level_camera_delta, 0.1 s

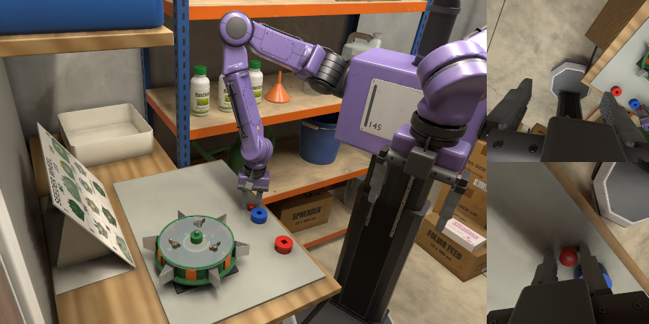R 75 743 958, 0 100 1, 100 0 -3, 33. L 282 348 467, 0 100 0, -79 0 61, 94. Base. Camera 770, 4 52 85, 100 -7 0

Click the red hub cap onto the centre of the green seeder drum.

R501502499500500500467 L500500500 B500500500
